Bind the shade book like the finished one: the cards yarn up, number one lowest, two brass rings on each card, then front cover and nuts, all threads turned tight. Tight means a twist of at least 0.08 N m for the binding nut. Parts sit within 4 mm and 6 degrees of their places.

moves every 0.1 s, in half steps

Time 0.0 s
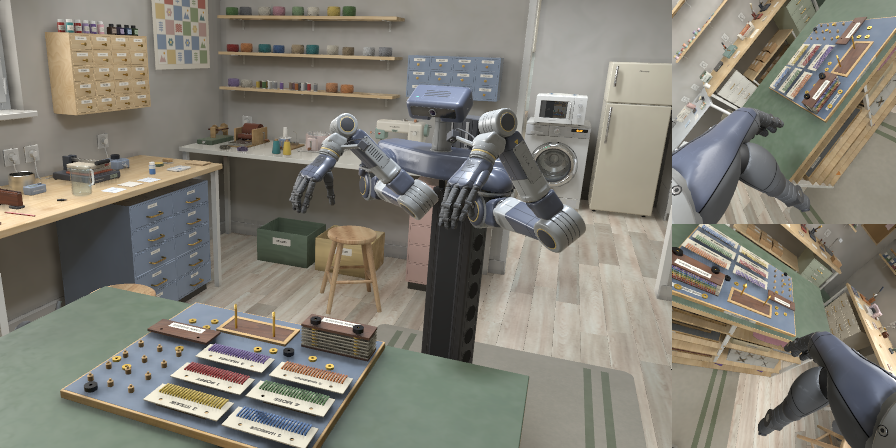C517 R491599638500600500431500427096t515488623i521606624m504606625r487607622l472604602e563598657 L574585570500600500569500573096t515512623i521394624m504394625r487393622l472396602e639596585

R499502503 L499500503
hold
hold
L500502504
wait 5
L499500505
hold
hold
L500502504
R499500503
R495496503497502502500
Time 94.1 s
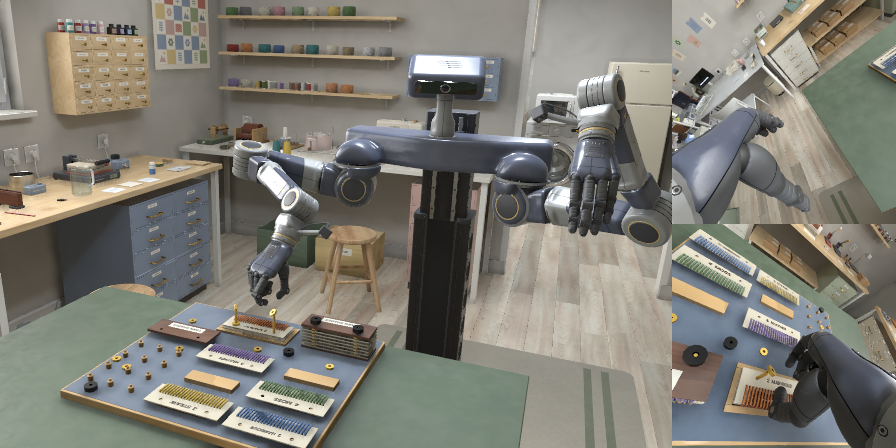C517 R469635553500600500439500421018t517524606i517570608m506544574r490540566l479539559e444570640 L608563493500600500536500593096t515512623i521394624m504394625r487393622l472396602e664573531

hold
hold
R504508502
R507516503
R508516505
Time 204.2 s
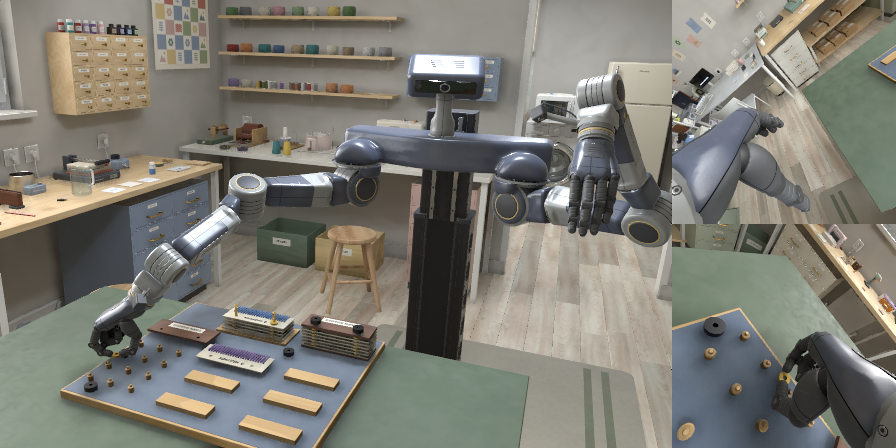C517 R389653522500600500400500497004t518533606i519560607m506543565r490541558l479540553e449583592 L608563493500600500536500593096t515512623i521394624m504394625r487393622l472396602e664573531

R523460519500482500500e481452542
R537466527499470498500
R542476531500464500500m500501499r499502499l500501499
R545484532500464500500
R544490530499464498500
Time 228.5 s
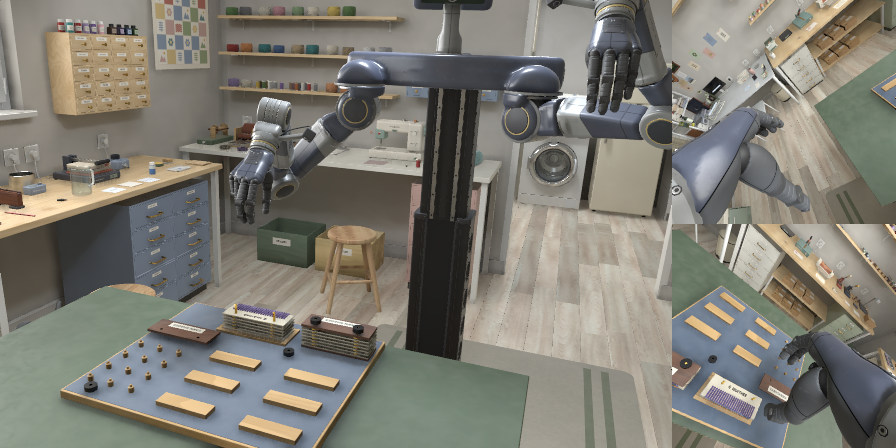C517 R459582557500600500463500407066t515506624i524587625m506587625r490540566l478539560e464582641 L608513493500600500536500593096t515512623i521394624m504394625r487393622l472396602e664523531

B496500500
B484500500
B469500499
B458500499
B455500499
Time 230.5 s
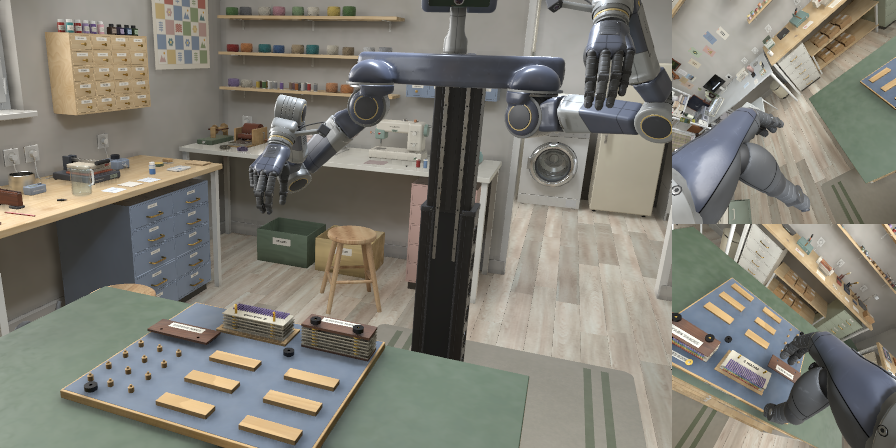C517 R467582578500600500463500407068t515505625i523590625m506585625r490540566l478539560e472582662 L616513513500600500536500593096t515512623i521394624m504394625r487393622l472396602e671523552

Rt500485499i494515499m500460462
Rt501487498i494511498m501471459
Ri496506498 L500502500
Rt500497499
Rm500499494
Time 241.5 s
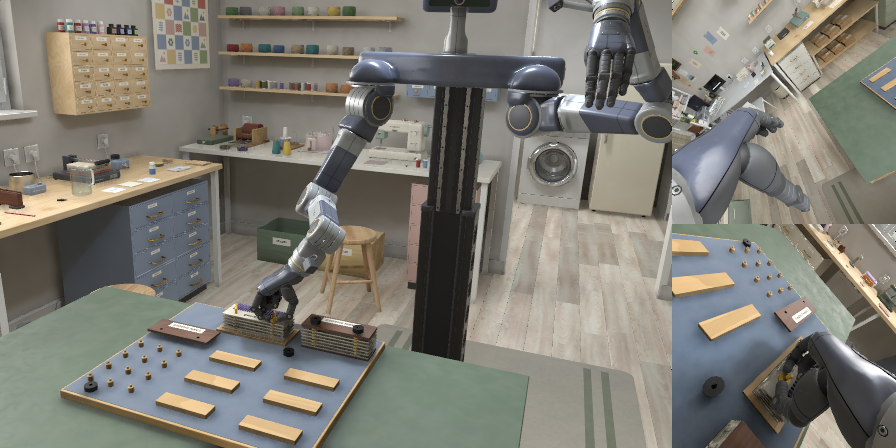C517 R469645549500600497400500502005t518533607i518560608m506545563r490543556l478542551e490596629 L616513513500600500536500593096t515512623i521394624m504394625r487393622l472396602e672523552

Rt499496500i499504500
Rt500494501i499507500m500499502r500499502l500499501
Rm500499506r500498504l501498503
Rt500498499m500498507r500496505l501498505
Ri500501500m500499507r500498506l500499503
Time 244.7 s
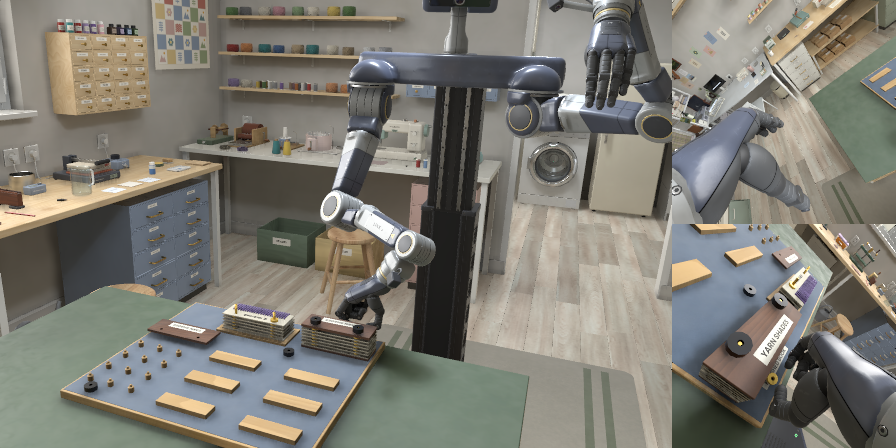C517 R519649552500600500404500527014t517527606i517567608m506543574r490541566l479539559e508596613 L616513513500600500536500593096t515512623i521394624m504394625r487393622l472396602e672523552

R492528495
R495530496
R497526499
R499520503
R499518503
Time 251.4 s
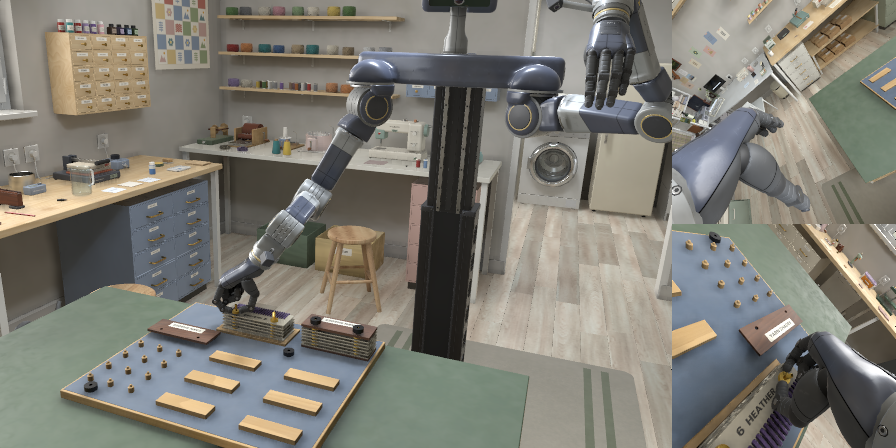C517 R446645559500600498400500502005t517533607i519561608m506545563r490543556l478541551e487595637 L616513513500600500536500593096t515512623i521394624m504394625r487393622l472396602e672523552

Rt500497501i499502500
Rt500496500i499504500
Rt499495500i499505500
R499502503t500496500m500499505r500499502l500500503
Rt500498500i500503500m500498507r500498506l500499503
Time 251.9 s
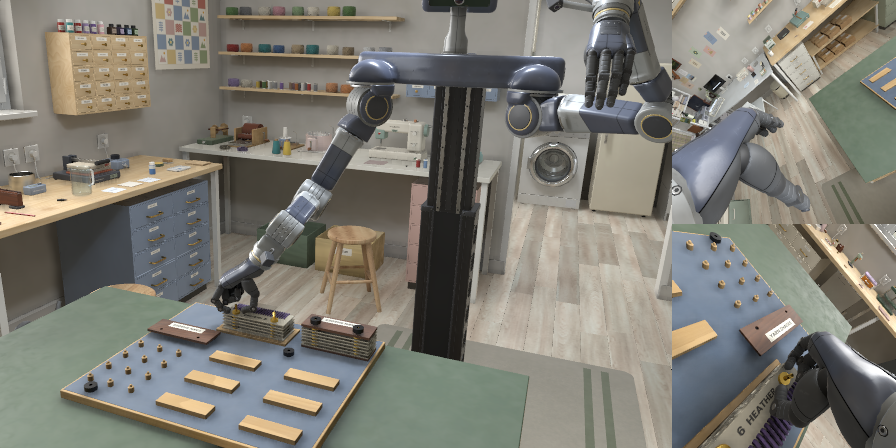C517 R446645558500600498400500502013t517527607i517566608m506544565r490542558l478541553e487596637 L616513513500600500536500593096t515512623i521394624m504394625r487393622l472396602e672523552

Rm500499509r500499504l501498506
Ri500501500m500500506l501498504
Rm500501504r500500502l500500503
Rl500500502
Rr500500502
R501498502t500497500i500502500m500500501r500500502
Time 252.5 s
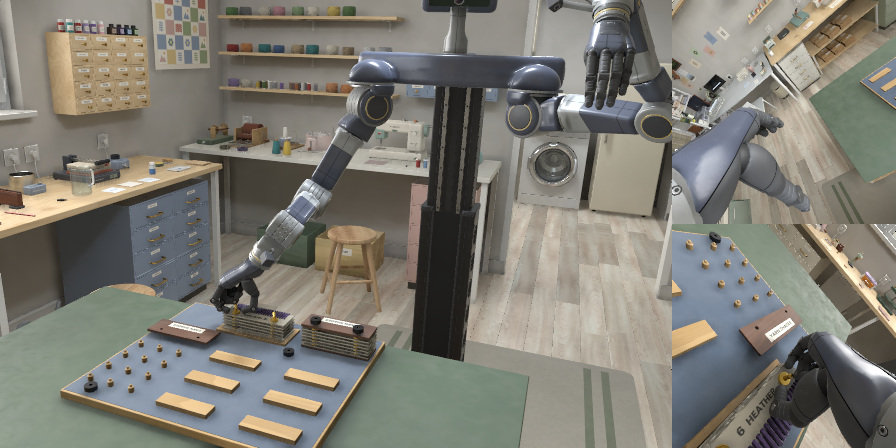C517 R446645558500600498400500502014t517527607i517567608m506544573r490541563l478539558e487596637 L616513513500600500536500593096t515512623i521394624m504394625r487393622l472396602e672523552

R501486502r500500502l501500501e488494500
R499474503500496500500t500498500r500500502
R498468504500484500500
R498466504500474500500r500499501
R500468504503470501500r500499501
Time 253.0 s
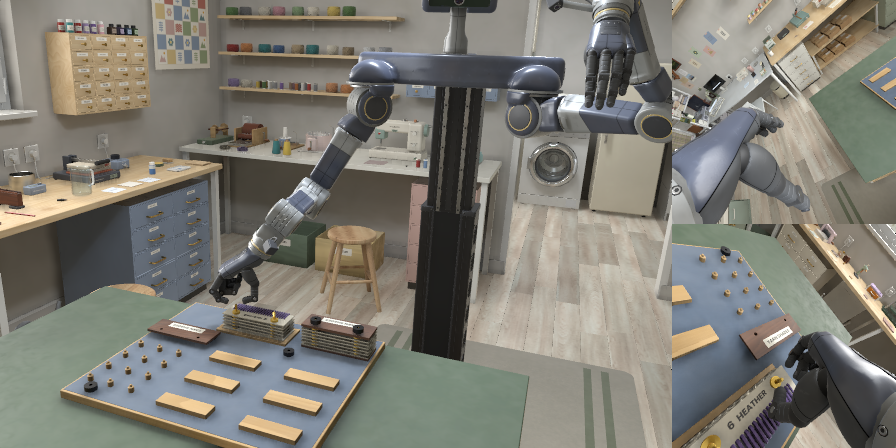C517 R446638559500600498400500491017t517524607i517569608m506544574r490541565l479539559e485595640 L616513513500600500536500593096t515512623i521394624m504394625r487393622l472396602e672523552

R500474504503470501500
R498478504501470502500
R499482503500474500500
R499488503500484500500
hold
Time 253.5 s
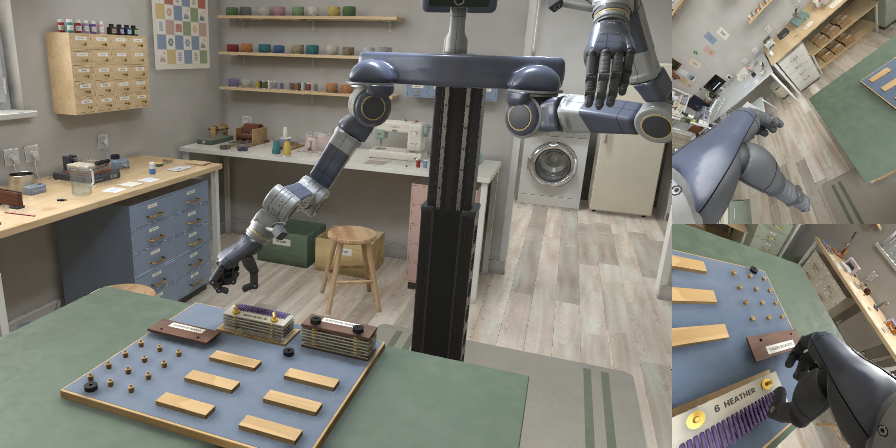C517 R446632559500600500405500468017t517524607i517569608m506544574r490540566l479539559e485595645 L616513513500600500536500593096t515512623i521394624m504394625r487393622l472396602e672523552

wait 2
Rt500499501i499501502m500500501
Rt500494509i499509511m499501512
Rt500482516i501522517m498510532
Rt501472515i503530513m499539546
Rt499471508i505523506m501559538
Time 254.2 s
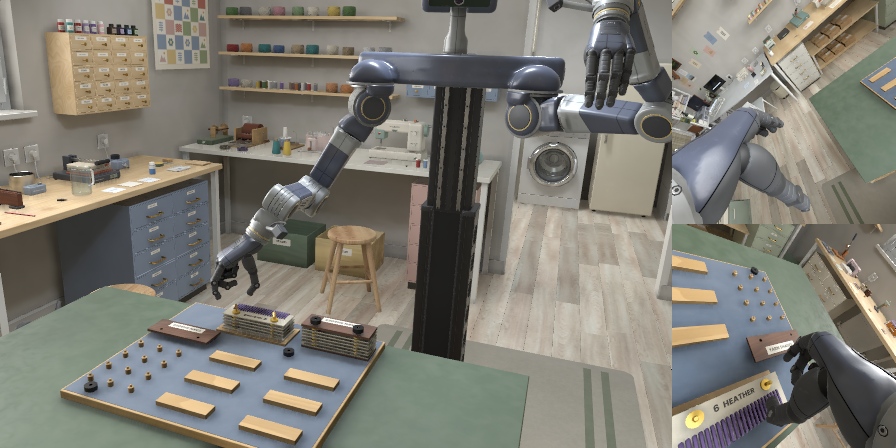C517 R446632559500600500405500468050t518508622i517592625m505554607r490540566l479539559e485595645 L616513513500600500536500593096t515512623i521394624m504394625r487393622l472396602e672523552

Ri506511501m502545519
Rt498492499i505505499m502526502
Rt498497499m500511499
hold
Rm500504500
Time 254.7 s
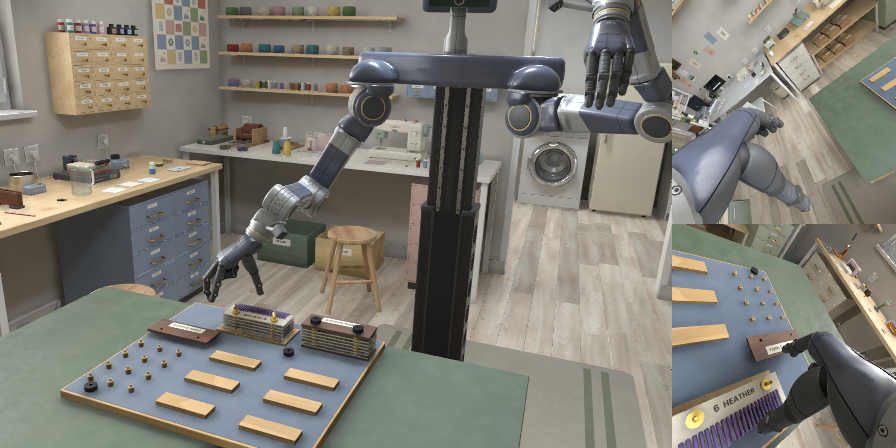C517 R446632559500600500405500468096t515489623i524601626m506605625r490540566l479539559e485595645 L616513513500600500536500593096t515512623i521394624m504394625r487393622l472396602e672523552

Rt500499500
hold
R494500501500494500500t500514502i500495500m500491500e487490501
R482500497500484500500t500514502i500491500m500488500
R469502491500474500500t500512501m500488500
R462510488500466500500t500508499i500497498m500489500
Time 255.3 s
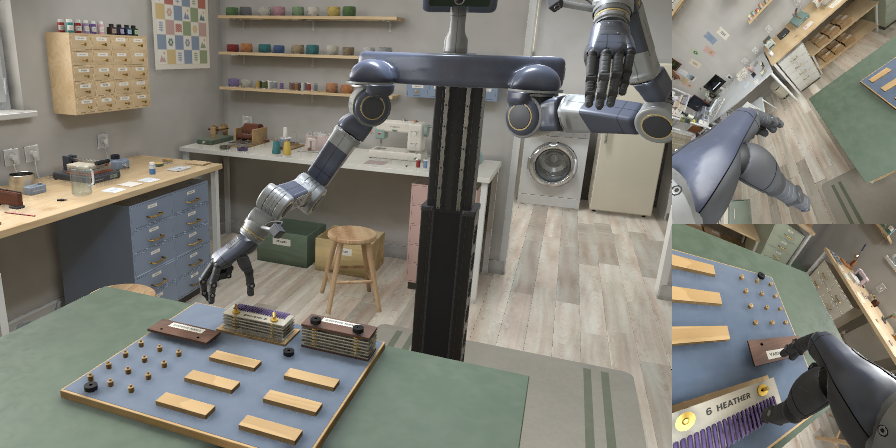C517 R442632558500600500410500457078t515501625i524592627m506595625r490540566l479539559e482593647 L616513513500600500536500593096t515512623i521394624m504394625r487393622l472396602e672523552

R458514488500464500500t500502499i500496498m500495500
R458518488500462500500t500503500i500498500m500496500
R458520488500462500500t500502500i500501500m500499500
R457520486497462499500t500502500i500499500m500498500
R457520486497462499500
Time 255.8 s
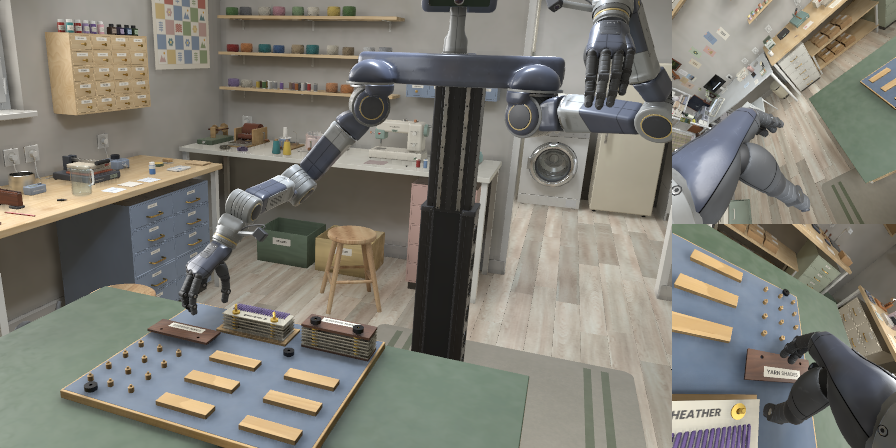C517 R430636554500600500431500428069t515506624i524590626m506589625r490540566l479539559e474587647 L616513513500600500536500593096t515512623i521394624m504394625r487393622l472396602e672523552

R458520488500464500500i500497500e462464488
R460520487500464500500
R460520487498462501500
R465520488498468501500
R477520493498478501500
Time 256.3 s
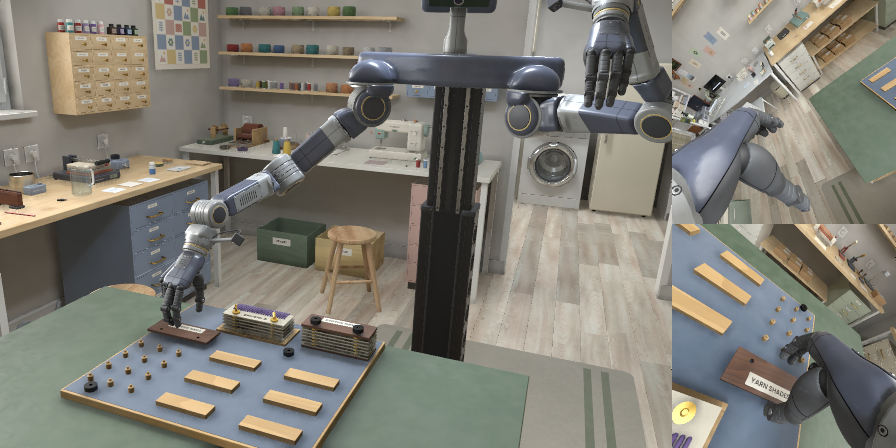C517 R419642550500600500458501409067t515506624i524588625m506588625r490540566l479539559e467579641 L616513513500600500536500593096t515512623i521394624m504394625r487393622l472396602e672523552

R489516497498488501500
R497508499
hold
hold
hold
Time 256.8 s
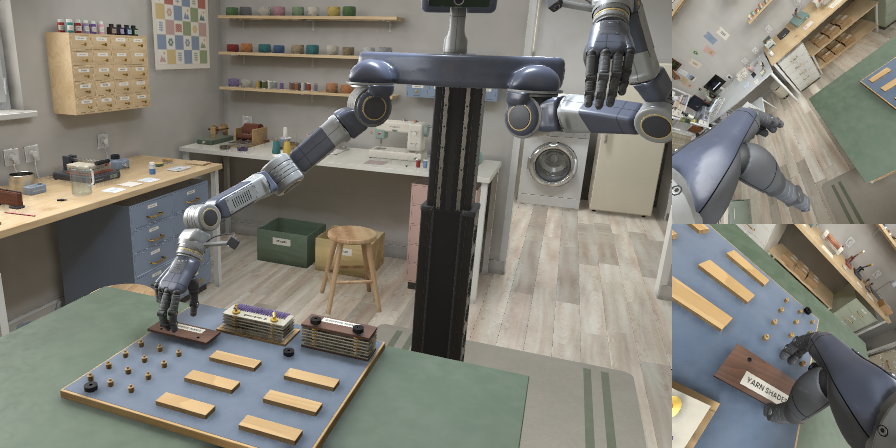C517 R417644549500600500463500407067t515506624i524588625m506588625r490540566l479539559e466578638 L616513513500600500536500593096t515512623i521394624m504394625r487393622l472396602e672523552

R502516503
R503526505
R502528503
R501522502
R501516502
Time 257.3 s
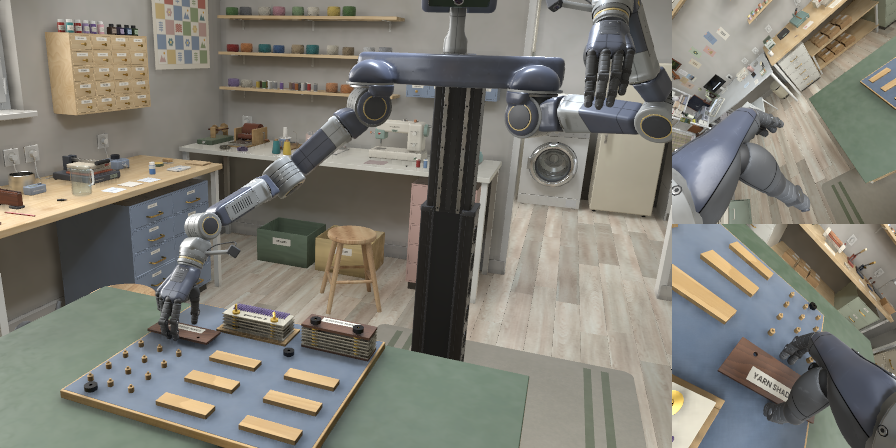C517 R417649550500600500463500407067t515506624i524588625m506588625r490540566l479539559e468580637 L616513513500600500536500593096t515512623i521394624m504394625r487393622l472396602e672523552

R501510502
R501506502
hold
hold
Rt500505500i500496500m500496500
Ri500495500m500495500
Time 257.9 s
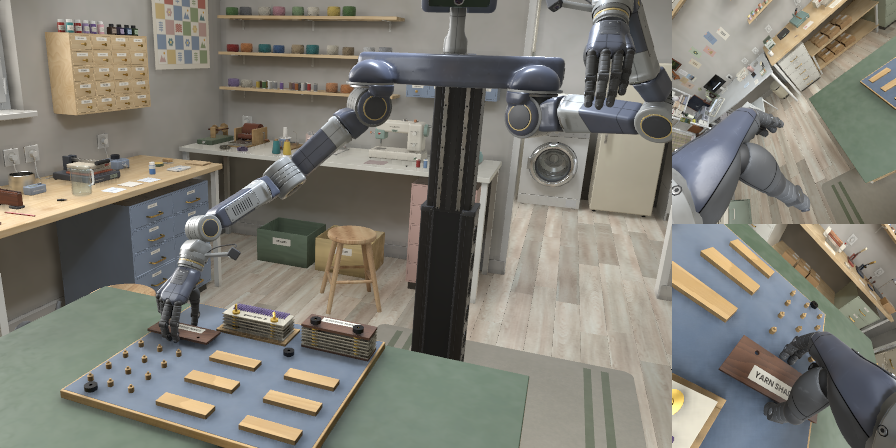C517 R417650550500600500463500407063t515508624i524586625m506586625r490540566l479539559e468580636 L616513513500600500536500593096t515512623i521394624m504394625r487393622l472396602e672523552

Rt500505500m500495500
Rt500504500i500495500m500495500
Rt500504500i500498500m500498500
Rt500507500i500497500m500497500r500500497l500500498
Rt500508500i500498500
Rt500508499i500497499m500496499r500500497l500500497
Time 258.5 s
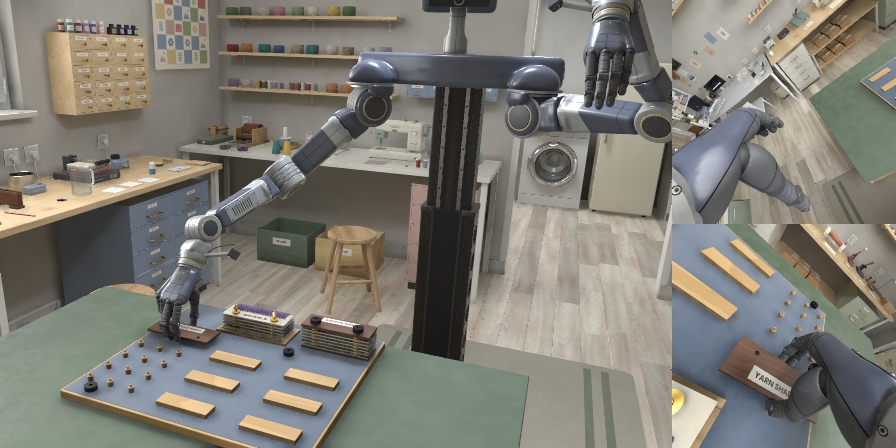C517 R417650550500600500463500407055t515512624i524582626m506582626r490540564l479539558e468580636 L616513513500600500536500593096t515512623i521394624m504394625r487393622l472396602e672523552

Ri500496499r500500497
Ri500496500r500500497l501501498
Rr500500497l501501498
R501500502
R501492502r500501498l500500498
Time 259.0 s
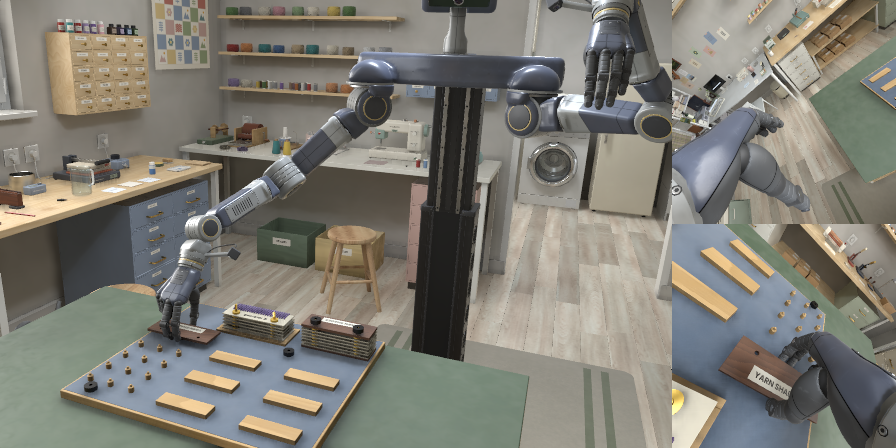C517 R417650550500600500463500407054t515512624i524582626m506582625r490540560l479540554e468580636 L616513513500600500536500593096t515512623i521394624m504394625r487393622l472396602e672523552

R501484502
R504470500
R514460501t501508500r500501499l500501499e488488519
R545456497
R576460491
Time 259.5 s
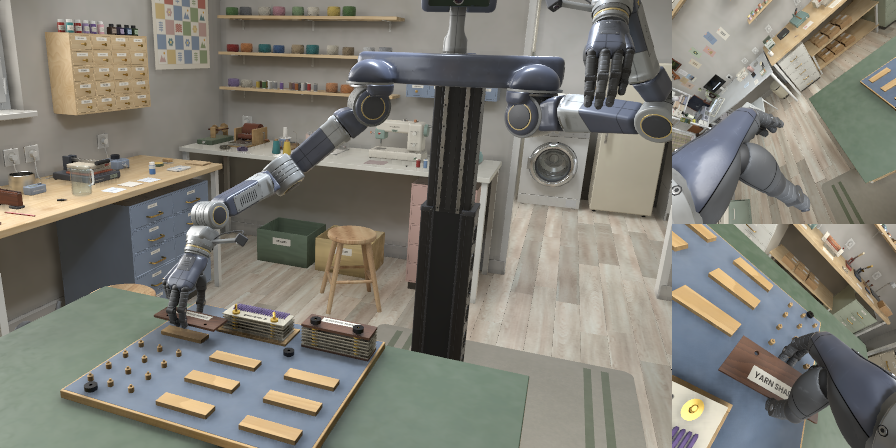C517 R424641549500600500463500407054t516512624i524582626m506582625r490542558l478541553e467579642 L616513513500600500536500593096t515512623i521394624m504394625r487393622l472396602e672523552

R598468488
R604476487
R606480486e518518510
R601482486e514516503
R579486492
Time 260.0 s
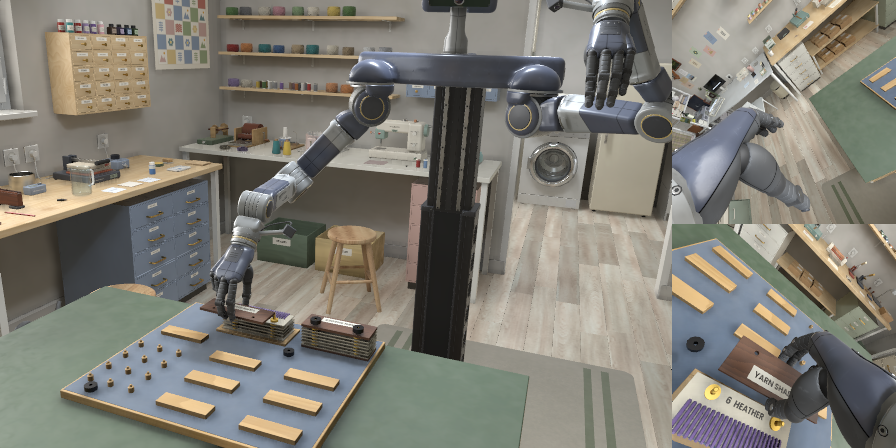C517 R451634545499600500463499407054t516512624i524582626m506582625r490542558l478541553e473585647 L616513513500600500536500593096t515512623i521394624m504394625r487393622l472396602e672523552

R555490495
R527496498
R510500501502498499500
R501502502
hold
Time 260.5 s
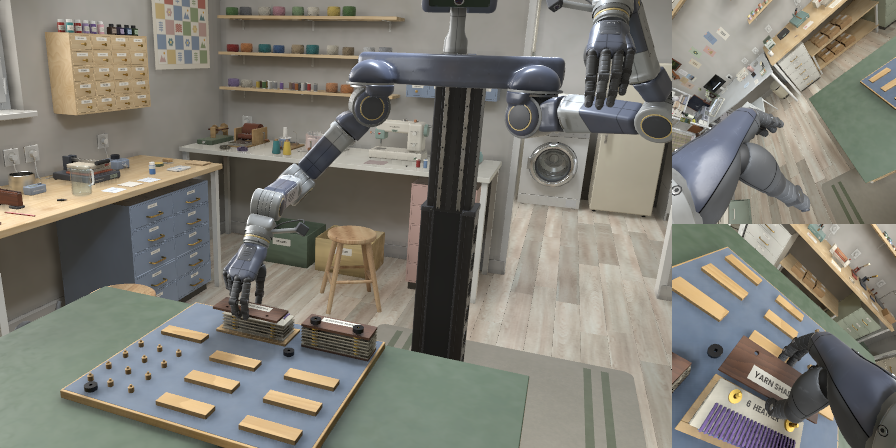C517 R457633544500600501463500407054t516512624i524582626m506582625r490542558l478541553e474587646 L616513513500600500536500593096t515512623i521394624m504394625r487393622l472396602e671523552

R500502504
R502502515
R506502529
R507504547
R510506559
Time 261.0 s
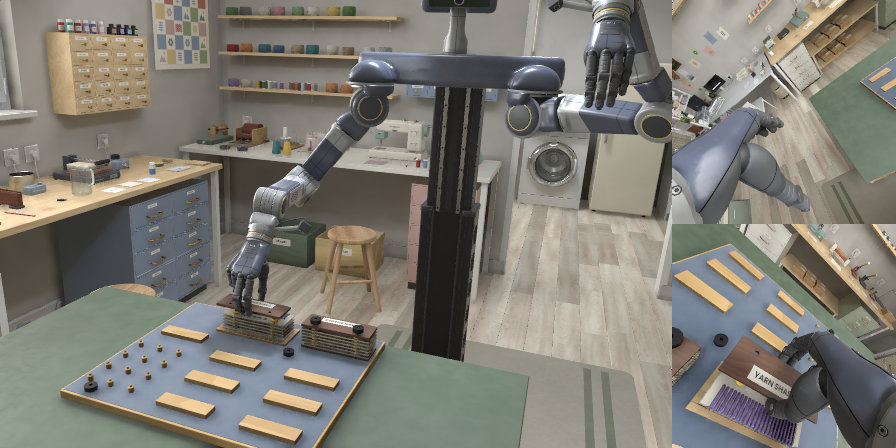C517 R458634551500600500463500407054t516512624i524582626m506582625r490542558l478541553e477589652 L616513513500600500536500593096t515512623i521394624m504394625r487393622l472396602e672523552

R509506550e524510544
R505504536e513504530
R502508520e507502515
R501512506e502502503
R501512502e499500498
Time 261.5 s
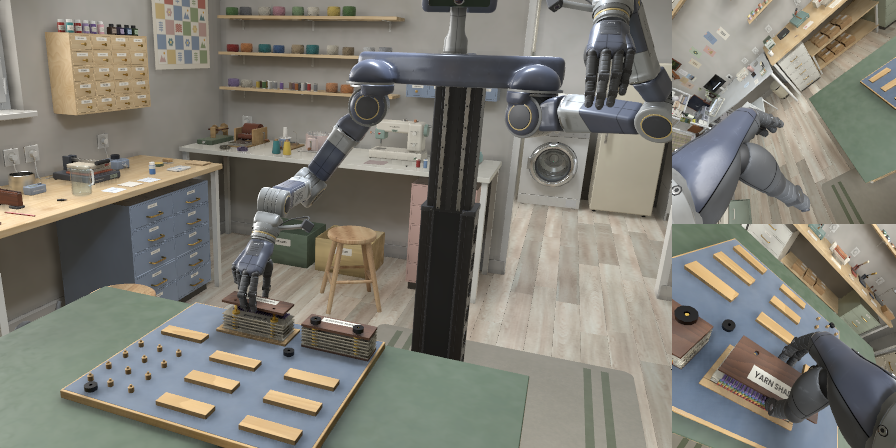C517 R459635558500600500463500407054t516512624i524582626m506582625r490542558l478541553e482592659 L616513513500600500536500593096t515512623i521394624m504394625r487393622l472396602e672523552

R501510502
R500506500
R500504500
R501504502
R502504503
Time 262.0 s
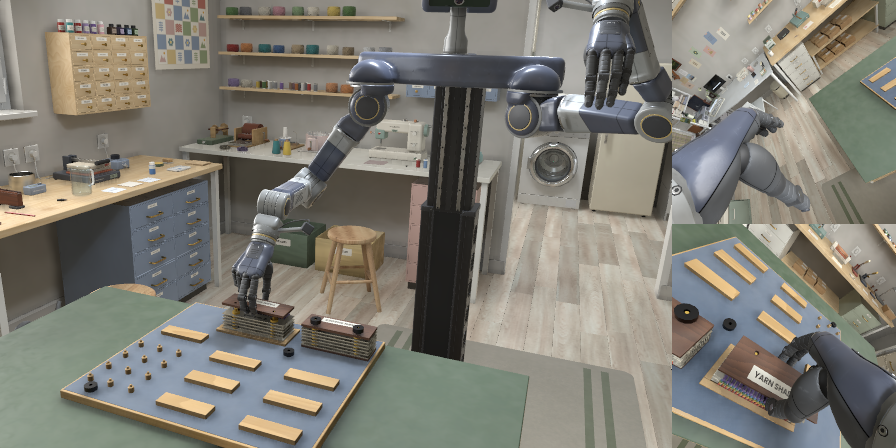C517 R459637558500600500463500407054t516512624i524582626m506582625r490542558l478541553e482592659 L616513513500600500536500593096t515512623i521394624m504394625r487393622l472396602e672523552

hold
R500502504
R498502504
R497504502
R498504501
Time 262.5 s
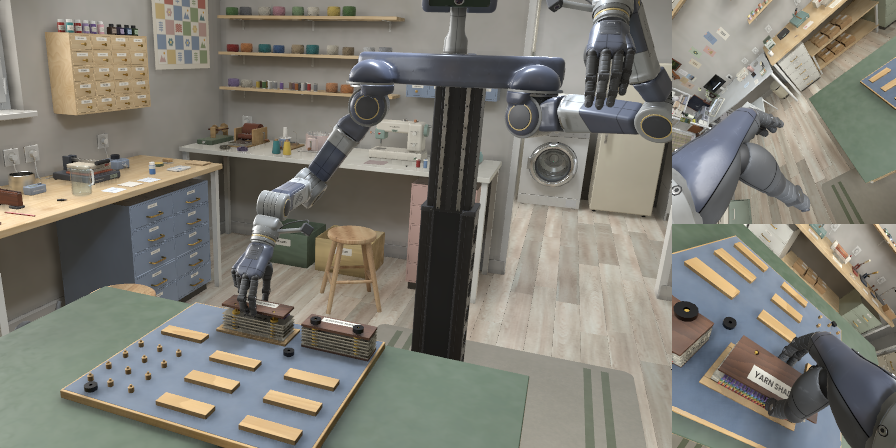C517 R459637558500600500463500407054t516512624i524582626m506582625r490542558l478541553e483592659 L616513513500600500536500593096t515512623i521394624m504394625r487393622l472396602e672523552

R501506502
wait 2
R501500502
hold
R501502502
R501506502
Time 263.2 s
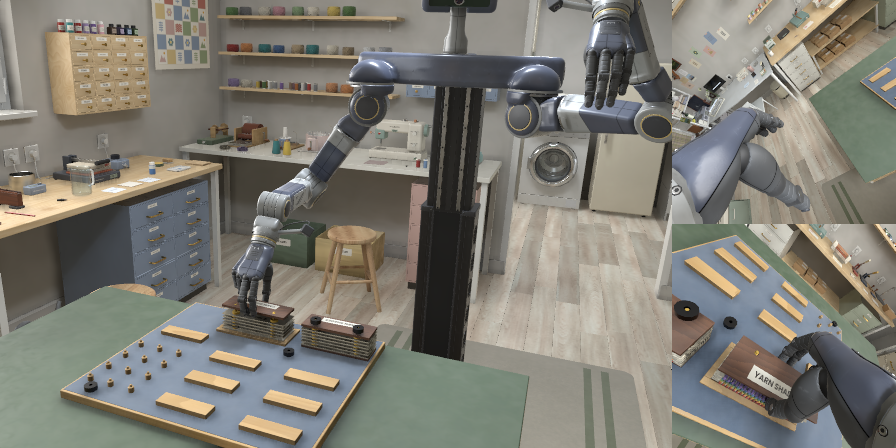C517 R459638558500600500463500407054t516512624i524582626m506582625r490542558l478541553e483593659 L616513513500600500536500593096t515512623i521394624m504394625r487393622l472396602e672523552

R501510502
hold
R498504501
R500502500
R501502502
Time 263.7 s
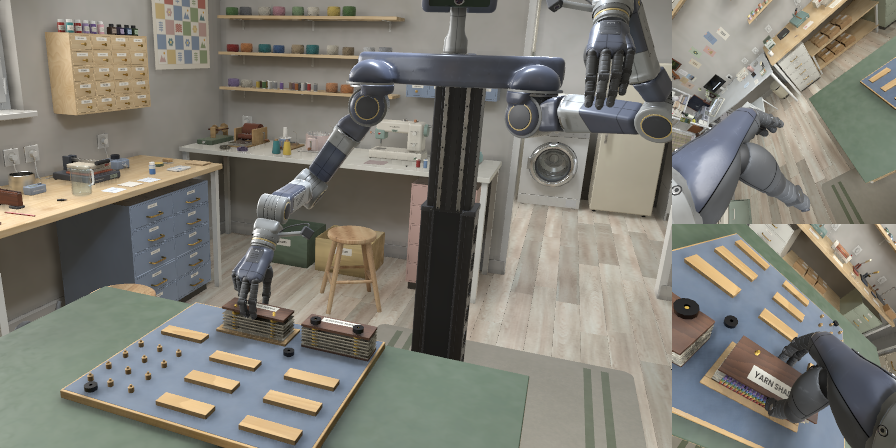C517 R459639557500600501463500407054t516512624i524582626m506582625r490542558l478541553e483593659 L616513513500600500536500593096t515512623i521394624m504394625r487393622l472396602e672523552

R502502503
hold
R500502504
hold
R499502503
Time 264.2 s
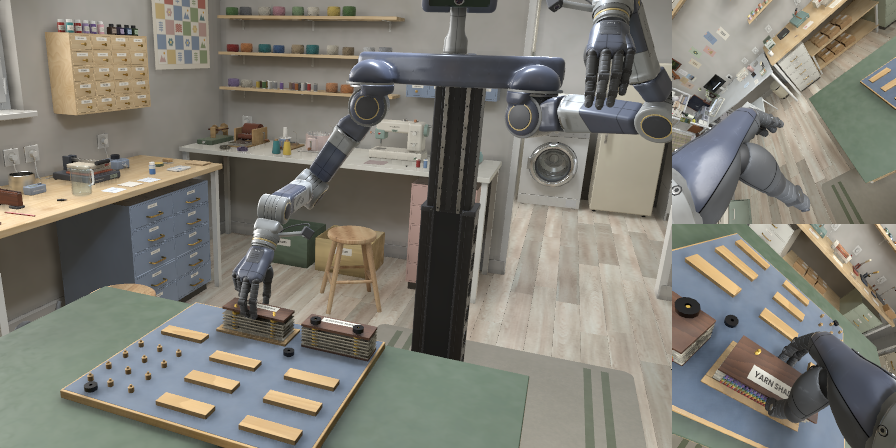C517 R459639558500600500463500407054t516513624i524582626m506582625r490542558l478541553e484593659 L616513513500600500536500593096t515512623i521394624m504394625r487393622l472396602e672523552

R498502504
R497502502
R498502501
R500502500
R501504502
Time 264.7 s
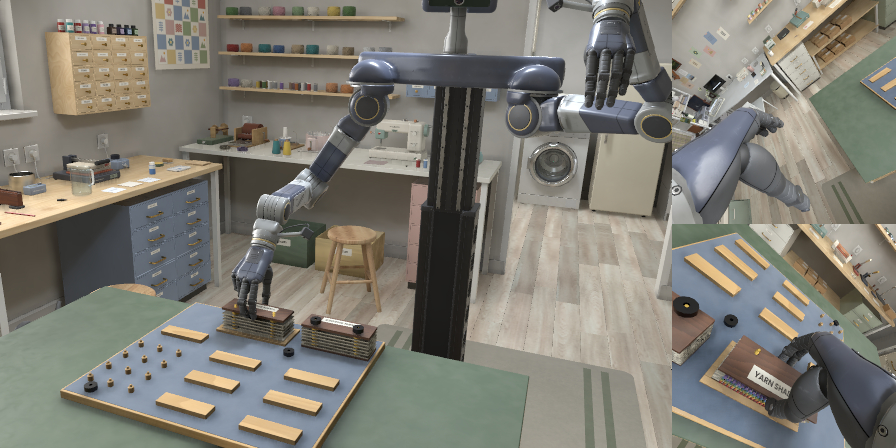C517 R459640558500600500463500407054t516512624i524582626m506582625r490542558l478541553e483593659 L616513513500600500536500593096t515512623i521394624m504394625r487393622l472396602e672523552

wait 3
Rt500504500i499498500m500498500
Rt501500500i500499500m500499500
Rt500499500i500502500m500502500
Rt500497500i500503500m500503500
Rt500496500i500504500m500504500
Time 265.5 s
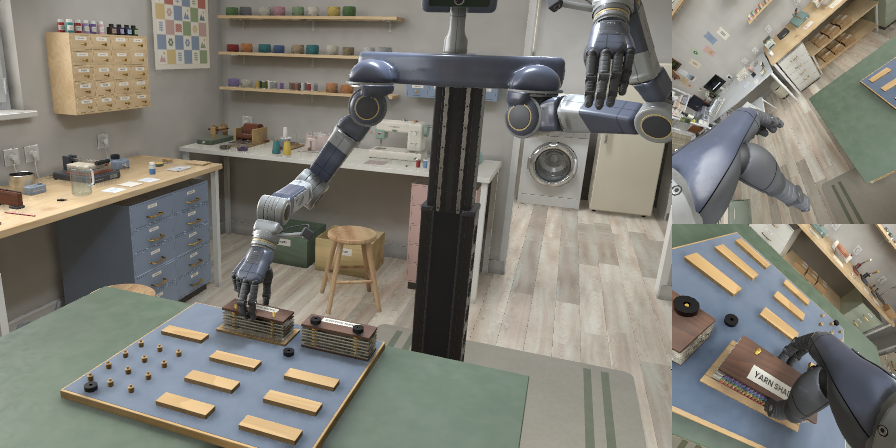C517 R459640558500600500463500407058t516511625i524583626m506583625r490542558l478541553e484593659 L616513513500600500536500593096t515512623i521394624m504394625r487393622l472396602e672523552

Rt500495500i500504500m500504500r500500502l500500502
Rt499497500r500500503
Rr500500504l501498503
R501502502r499500504l500498503
Rl500500503
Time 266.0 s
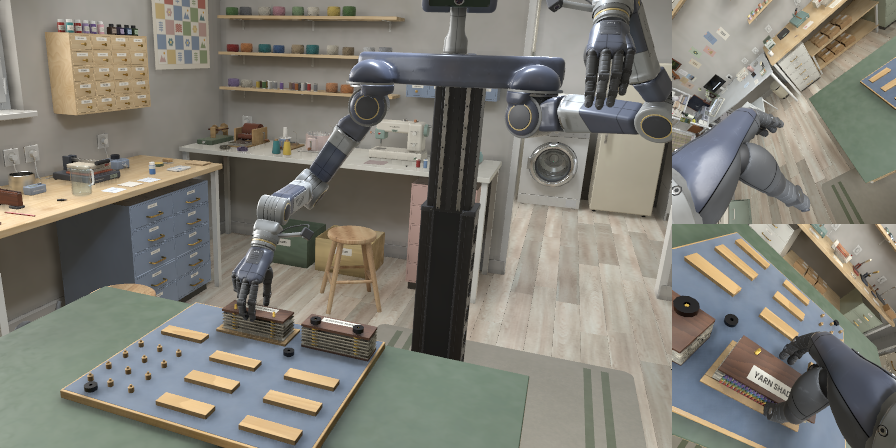C517 R459640558500600500463500407066t515506625i524587626m506587625r490541562l479540556e484593659 L616513513500600500536500593096t515512623i521394624m504394625r487393622l472396602e672523552

Rl500500503
Rr500500502
hold
R501492502
R501478502r500499501l500499501
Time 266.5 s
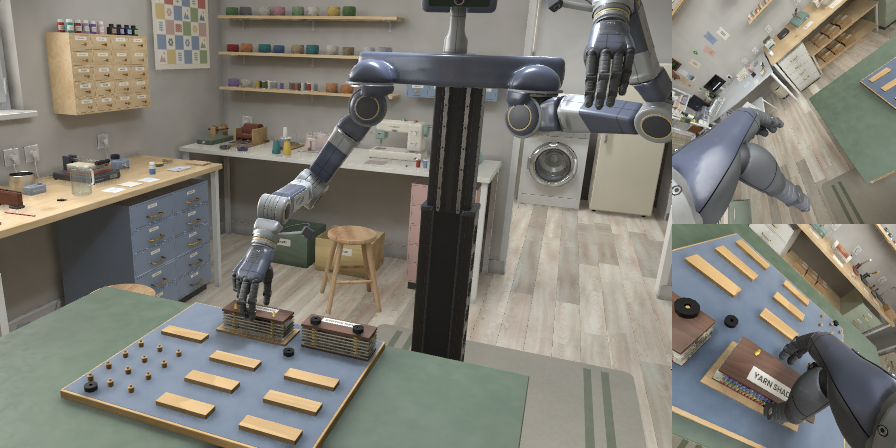C517 R459639558500600500463500407066t515506625i524587626m506587625r490541565l478540559e484593659 L616513513500600500536500593096t515512623i521394624m504394625r487393622l472396602e672523552

R499468503
R499466503
R501476502
R501490502
hold
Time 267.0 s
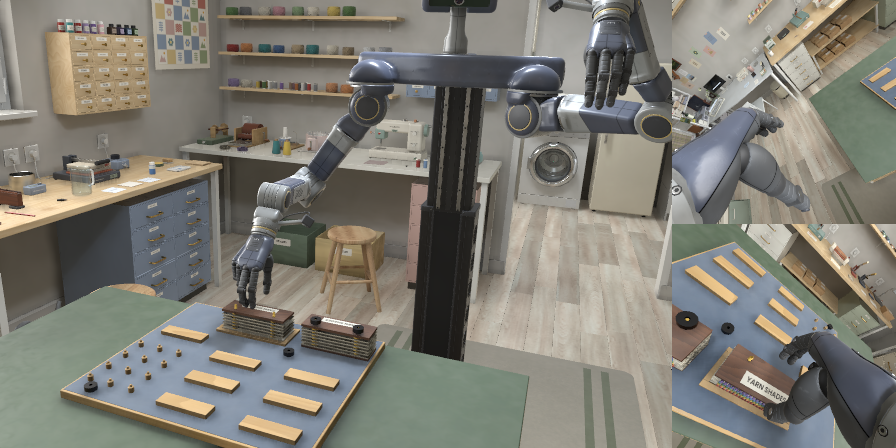C517 R459632558500600500463500407066t515506625i524587626m506587625r490540566l478539560e482592659 L616513513500600500536500593096t515512623i521394624m504394625r487393622l472396602e672523552

hold
R501490502t500504500i500497500m500496500e488492500
R503480498t500512500i500489500m500488500e485488498
R515488482500498500500i500489500m500488500e487492482
R528504462t500511500i500488500m500488500e488498465
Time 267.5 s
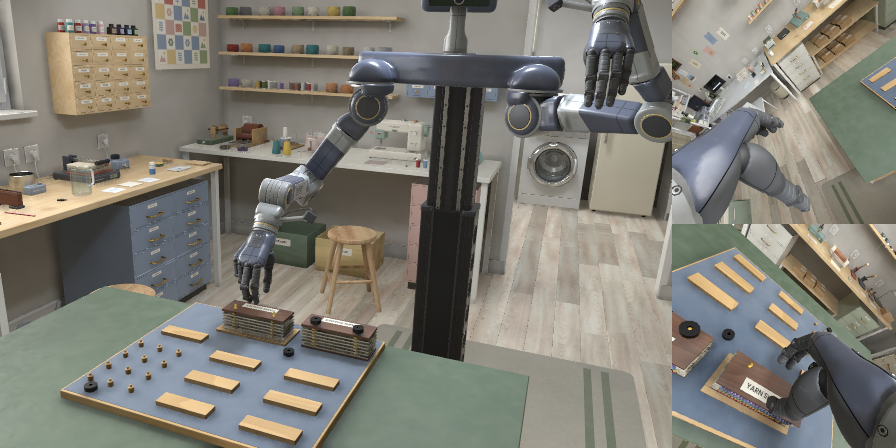C517 R461630555500600500464500407045t515517625i524577626m506576625r490540566l478539560e480590657 L616512514500600500536500593096t515512623i521394624m504394625r487393622l472396602e672523552

R544518441500496500500t500509500i500494500m500495500e488498449
R553524429498494501500t500502500i500494500m500495500e490496436
R557526424498494501500t500503500e492494428
R555528425497494499500t500502499i500497499
R546528440t500507499i499496499m500496499r500500497l501501498
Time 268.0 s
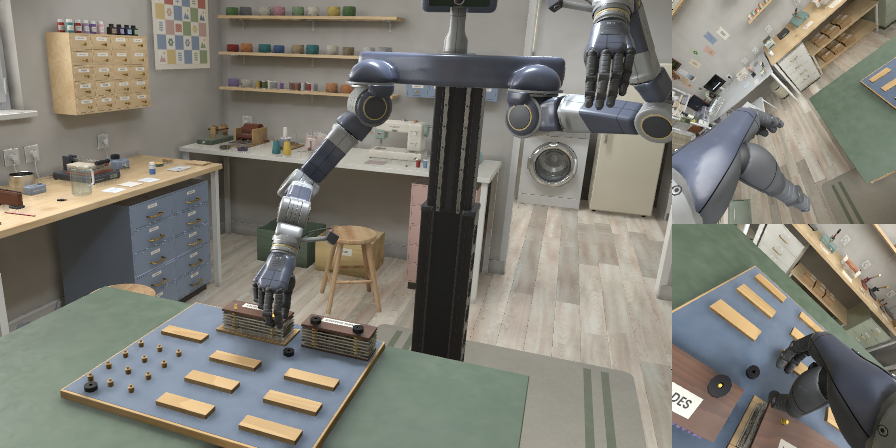C517 R475636535500600500469500405031t515523624i524569625m506570625r490540566l478539560e478590640 L616513513500600500536500593096t515512623i521394624m504394625r487393622l472396602e672523552

R532528460500498500500t500501500i500500499m500499500r500500501l501500500
R516532481500498500500i500501500m500501500r500500501
R505534497l500500501
R500522504i500501501m500501500
R498508504
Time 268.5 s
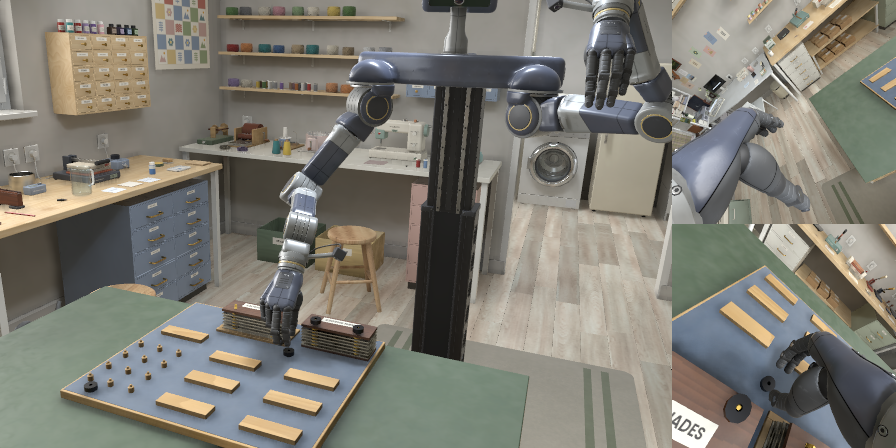C517 R478643531500600500470500405031t515524624i524570625m506570625r490540566l479539560e480590634 L616513513500600500536500593096t515512623i521394624m504394625r487393622l472396602e672523552

hold
hold
hold
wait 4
R504516502
R508530502
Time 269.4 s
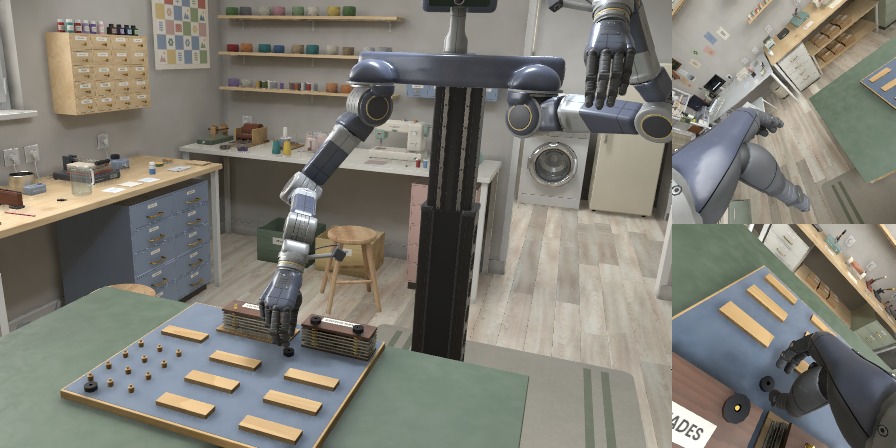C517 R478644531500600500470500405031t515524624i524570626m506570625r490540566l478539560e480591634 L616513513500600500536500593096t515512623i521394624m504394625r487393622l472396602e672523552

R508532502
R504528502
R500524504
R499518503e496498498
hold
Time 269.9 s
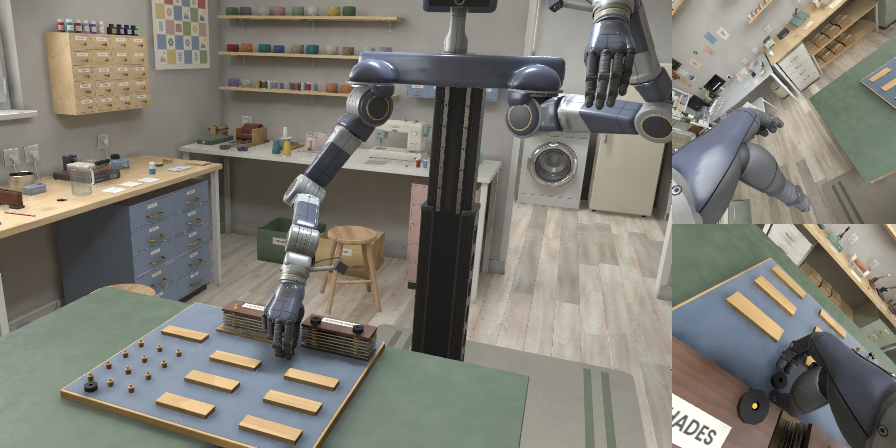C517 R480651531500600500470500405031t515524624i524570626m506570625r490540566l478539560e482592634 L616513513500600500536500593096t515512623i521394624m504394625r487393622l472396602e672523552

R498504501
R501502502
Rt500505500i500494500m500495500
hold
Rt500505500i500494500m500495500
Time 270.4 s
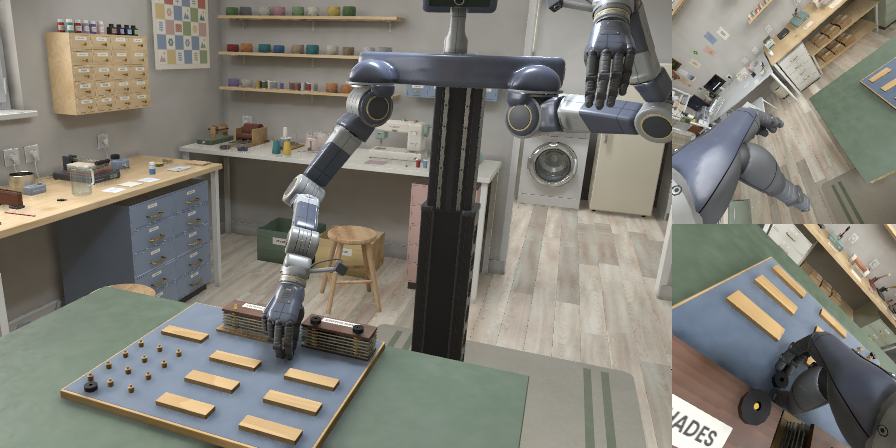C517 R480652531500600500470500405023t515528624i524565626m506566625r490540566l478539560e482592634 L616513513500600500536500593096t515512623i521394624m504394625r487393622l472396602e672523552

Rt500505500i500494500m500495500
Rt500504500i500494500m500495500
Rt500499500i500494500m499500500
Rt500504499i500498499m500498499
Rt501512497i499496498m500496498r500500498l501500498
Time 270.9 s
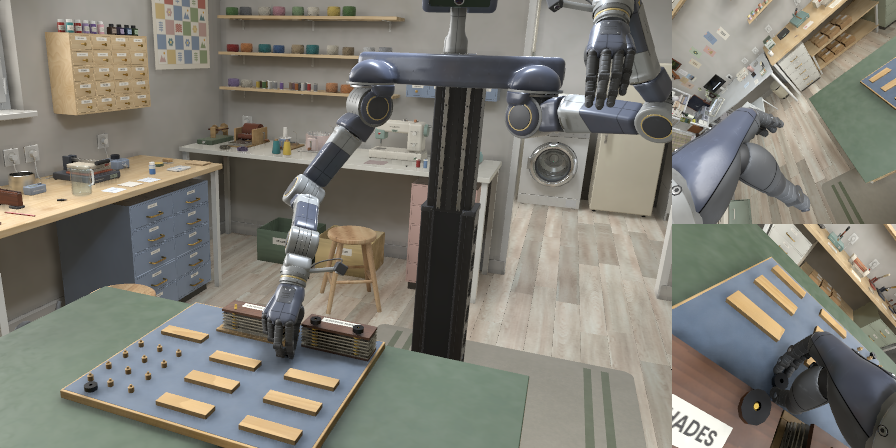C517 R480651531500600500470500405018t515528625i524560626m506563625r490540566l478539559e482592634 L616513513500600500536500593096t515512623i521394624m504394625r487393622l472396602e672523552

Rt502518494i499494497m500493497r500500497
Rt501514496i499495498m500494498l501500497
Ri499494498r500500497
Rm500493498r500500497l501500497
Ri499493498
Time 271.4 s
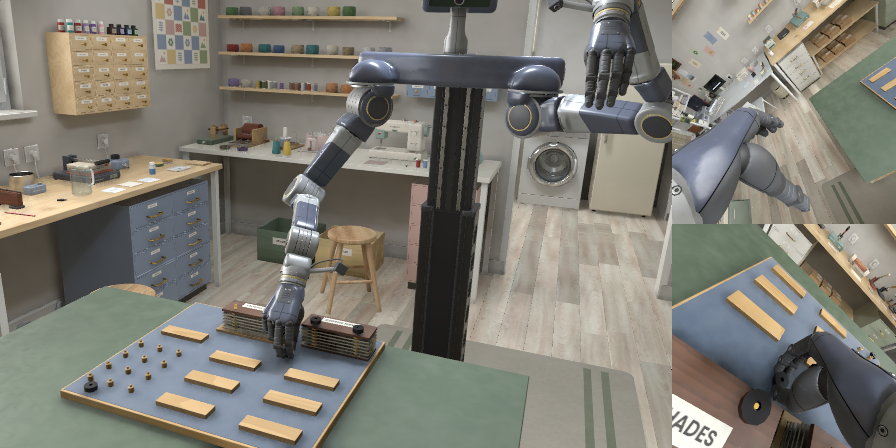C517 R480652531500600500470500405016t516531624i524561625m507563626r490540561l479539555e482592634 L616513513500600500536500593096t515512623i521394624m504394625r487393622l472396602e672523552

Rt501513496m499492497r500500497l500500498
Rl500500498
R498496501t501514496i498493498r500501497l500500498
R499488503l500501498
R499478503t501515496r500501498
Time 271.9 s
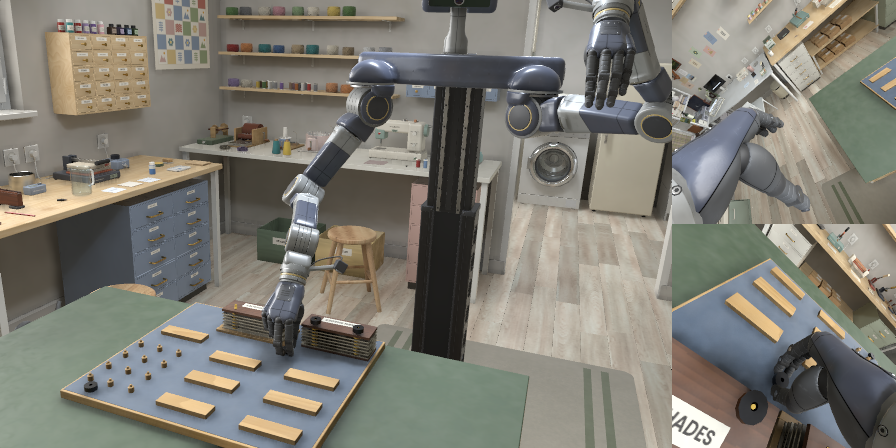C517 R479650531500600500470500405016t516531624i524560626m506563625r490541558l479540552e481592634 L616513513500600500536500593096t515512623i521394624m504394625r487393622l472396602e672523552

R499468503r500501498l500501499
R495452510500494500500i499492497m500492496l500501499
R485436525500484500500m500491496r500501499l500501499
R477436539500476500500t501516495r499501499l500501499e463474536
R473452549500470500500t501518495e461472544
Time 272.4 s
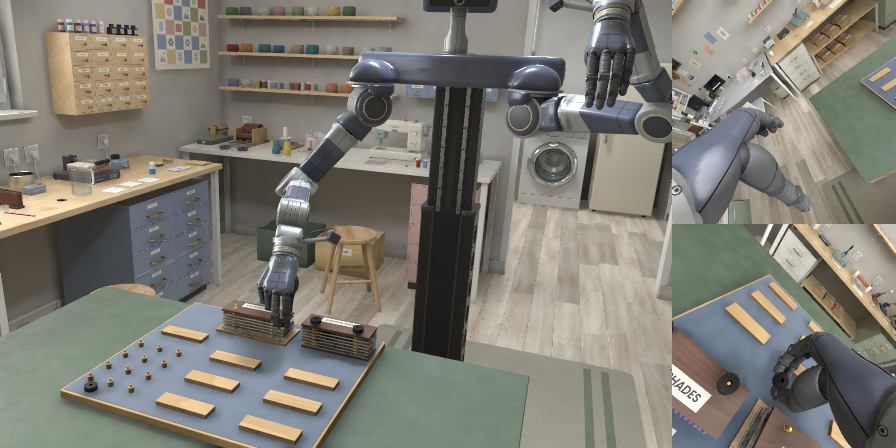C517 R476635536500600500483500402015t515531624i524560625m506562625r490542556l478541551e476588640 L616513513500600500536500593096t515512623i521394624m504394625r487393622l472396602e672523552

R469468553500468500500t502518494r500501499
R468478552500466500500
R472482547500468500500
R475486540502474499500
R484492528502484499500
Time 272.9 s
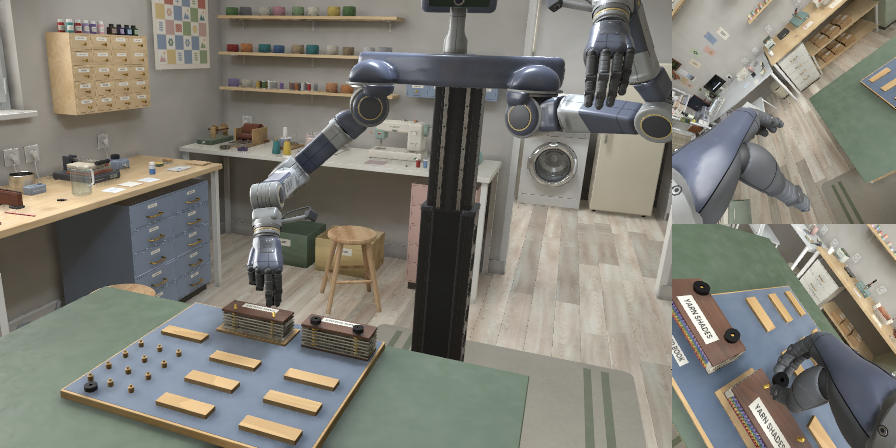C517 R468629549500600500510500401015t516531624i524560625m506563625r490543555l478541551e470583651 L616513513500600500536500593096t515512623i521394624m504394625r487393622l472396602e672523552

R494496513500492500500
hold
hold
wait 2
R508508505
R515516505
